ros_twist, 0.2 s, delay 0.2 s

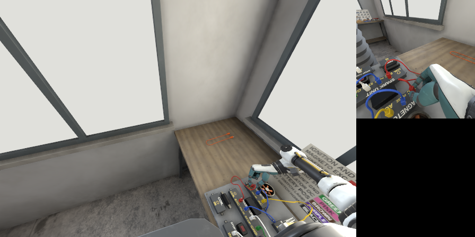R 243 -487 64, -37 48 -80, 79 61 0, 2, tips 15 34 124, 16 57 125, 7 44 65, -10 43 57, -21 41 52. Base. Camera 84 -41 738, 75 -19 -63, -25 -97 -1

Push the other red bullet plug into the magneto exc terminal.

twist: {linear: {x: -0.001, y: -0.009, z: -0.010}, angular: {x: 0.02, y: -0.02, z: 0.01}}
gripper: {position: 0.000}
thumb: {thumb_x: 0.000, thumb_y: 0.005, thumb_z: 0.000}
index: {index_x: 0.000, index_y: -0.005, index_z: 0.000}
middle: {middle_x: 0.000, middle_y: 0.005, middle_z: -0.011}
ring: {ring_x: 0.000, ring_y: 0.000, ring_z: 0.000}
little: {little_x: -0.002, little_y: 0.000, little_z: -0.005}
cmd_vel: {linear: {x: 0.000, y: 0.000}, angular: {z: 0.00}}
